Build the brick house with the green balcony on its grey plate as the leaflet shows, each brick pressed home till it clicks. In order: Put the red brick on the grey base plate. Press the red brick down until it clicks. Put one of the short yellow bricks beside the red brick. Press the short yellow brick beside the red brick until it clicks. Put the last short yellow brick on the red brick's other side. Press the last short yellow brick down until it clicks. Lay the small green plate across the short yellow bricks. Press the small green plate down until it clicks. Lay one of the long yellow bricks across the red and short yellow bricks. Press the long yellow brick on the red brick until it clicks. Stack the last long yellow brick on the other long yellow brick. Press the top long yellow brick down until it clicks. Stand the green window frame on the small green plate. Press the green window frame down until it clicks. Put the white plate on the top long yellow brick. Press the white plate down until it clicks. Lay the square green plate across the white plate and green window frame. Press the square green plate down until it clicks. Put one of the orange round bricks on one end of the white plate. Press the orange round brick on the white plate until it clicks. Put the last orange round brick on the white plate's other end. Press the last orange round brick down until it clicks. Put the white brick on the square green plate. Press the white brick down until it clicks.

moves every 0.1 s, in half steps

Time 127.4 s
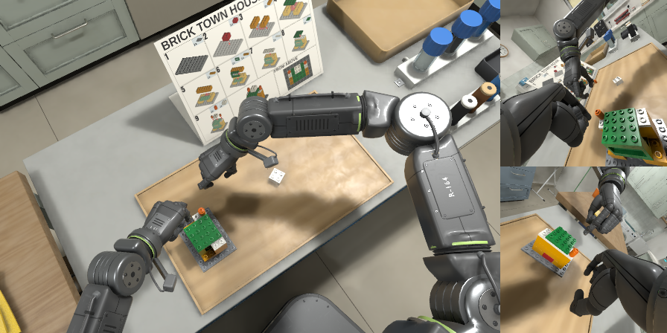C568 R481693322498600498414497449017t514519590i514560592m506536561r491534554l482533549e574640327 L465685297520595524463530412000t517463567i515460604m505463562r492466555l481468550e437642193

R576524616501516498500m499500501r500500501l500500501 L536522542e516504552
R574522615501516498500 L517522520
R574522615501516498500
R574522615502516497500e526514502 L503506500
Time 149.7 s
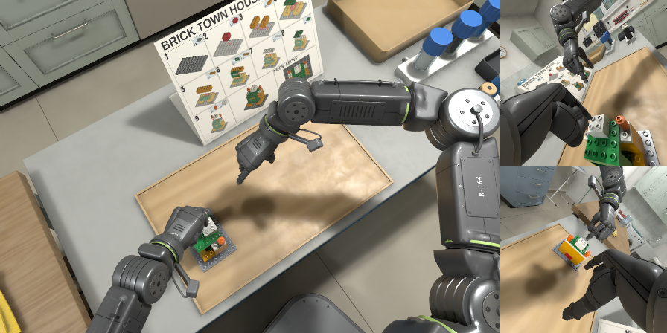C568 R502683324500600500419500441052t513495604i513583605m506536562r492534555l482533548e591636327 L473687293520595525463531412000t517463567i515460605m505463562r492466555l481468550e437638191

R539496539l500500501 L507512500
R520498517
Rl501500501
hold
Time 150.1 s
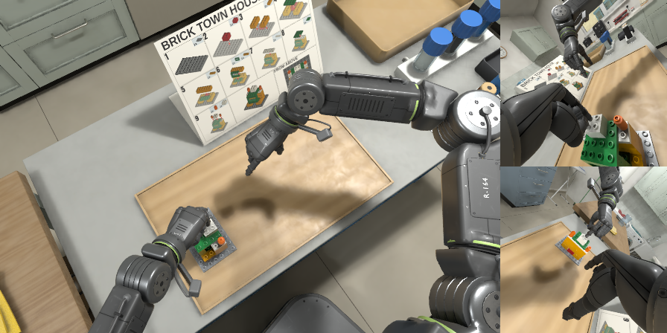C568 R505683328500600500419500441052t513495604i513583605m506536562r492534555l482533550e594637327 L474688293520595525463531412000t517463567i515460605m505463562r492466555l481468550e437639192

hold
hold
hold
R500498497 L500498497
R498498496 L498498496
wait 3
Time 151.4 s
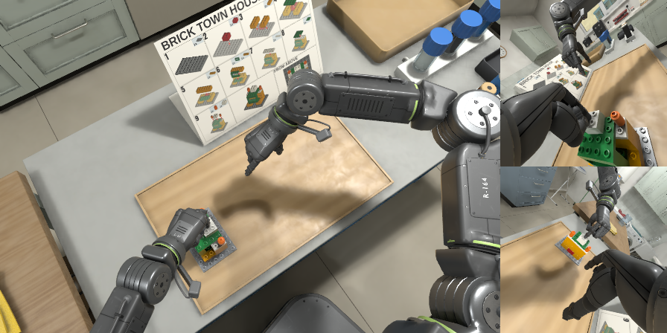C568 R505683327500600500419500441052t513495604i513583605m506536562r492534555l482533550e594637327 L473691293520595525463531412000t517463567i515459605m505463562r492466555l481468550e437640192

L499528494
L499530494
L499528494
Li500502499
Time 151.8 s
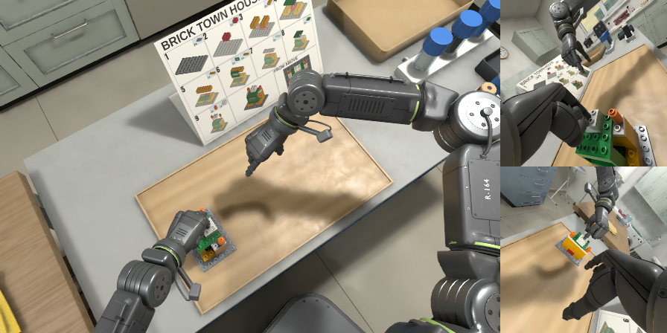C568 R505682327500600500419500441052t513495604i513583605m506536562r492534555l482533550e594637327 L473691292520594526463532413000t517463567i514458605m505463562r492466555l481468550e437642191

L500516500
L502504501i500503499
L500492503i501506498
L500482503i501506498
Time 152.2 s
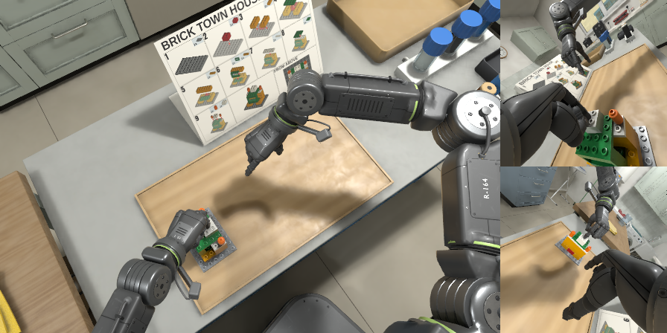C568 R505683327500600500419500441052t513495604i513583605m506536562r492534555l482533550e594637327 L473691293520595525463531413000t517463567i514460605m505463562r492466555l481468550e437642191

L500478500499498502500i500504499
Li499500500
Li500498501
L502496497
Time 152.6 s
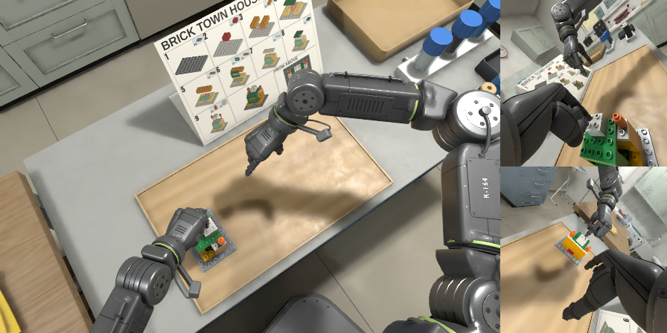C568 R505683327500600500419500441052t513495604i513583605m506536562r492534555l482533550e594637327 L473689293519595525464531412000t517463567i515461604m505463562r492466555l481468550e437640192

Li500498501
hold
L494490491
L481472478
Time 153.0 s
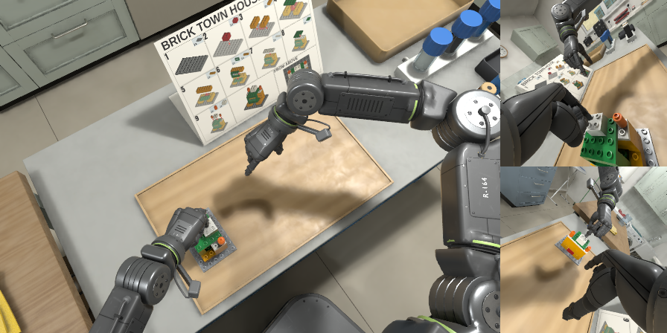C568 R505683327500600500419500441052t513495604i513583605m506536562r492534555l482533550e594637327 L473689293520595525464531412000t517463567i515460605m505463562r492466555l481468550e437639191

L457462461
L431464439e488508429
L413474423e489518412
L401482412e492524404
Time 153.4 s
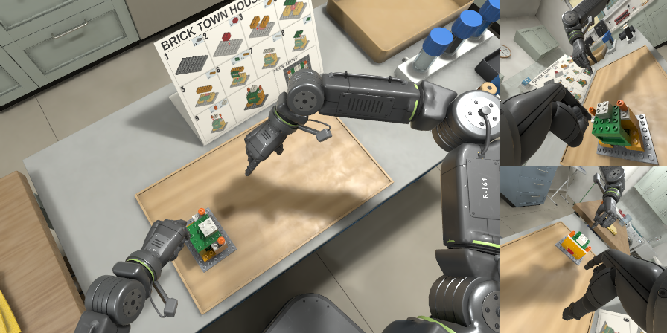C568 R505683327500600500419500441052t513495604i513583605m506536562r492534555l482533550e594637327 L464683285519595525464531412000t517463567i515460605m505463562r492466555l481468550e435640182

L398488409e495530409
L396490408e500526413
L403492416e504520428
L417494428e505512444
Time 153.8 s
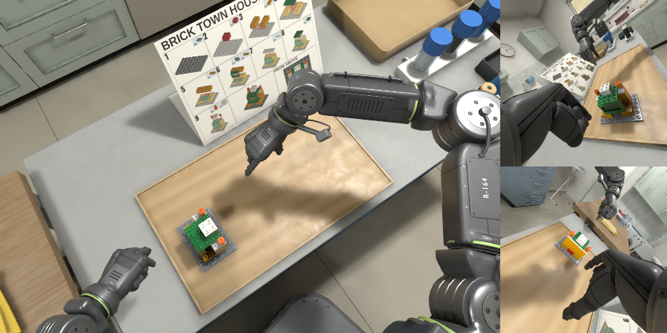C568 R505683327500600500419500441052t513495604i513583605m506536562r492534555l482533550e594637327 L446682270519595525464531412000t517463567i515460605m505463562r492466555l481468550e435644167

L441496449
L467498471
L488498486
hold
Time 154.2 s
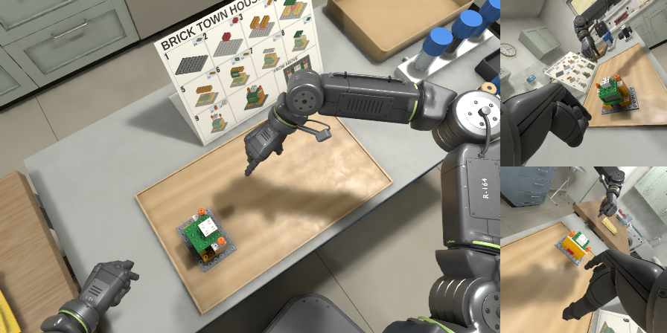C568 R505683327500600500419500441052t513495604i513583605m506536562r492534555l482533550e594637327 L441681265520595525464531412000t517463567i515460605m505463562r492466555l481468550e435645162

hold
hold
hold
hold
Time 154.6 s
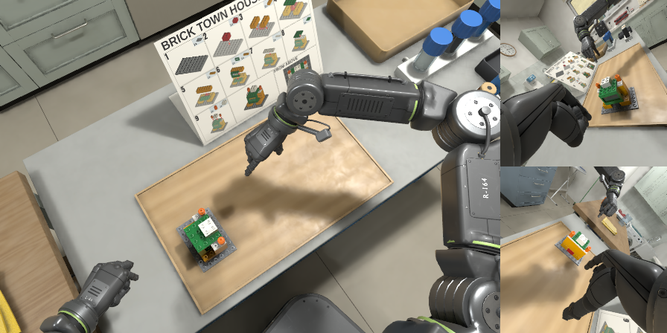C568 R505683327500600500419500441052t513495604i513583605m506536562r492534555l482533550e594637327 L440681265520595525464531412000t517463567i515460605m505463562r492466555l481468550e435645162

hold
hold
hold
hold
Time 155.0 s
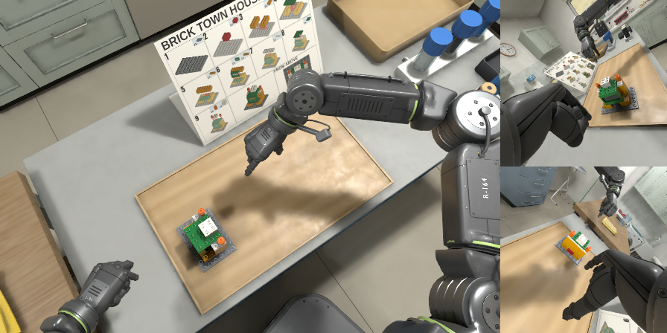C568 R505683327500600500419500441052t513495604i513583605m506536562r492534555l482533550e594637327 L441681265519595525464531412000t517463567i515460605m505463562r492466555l481468550e435645162

done
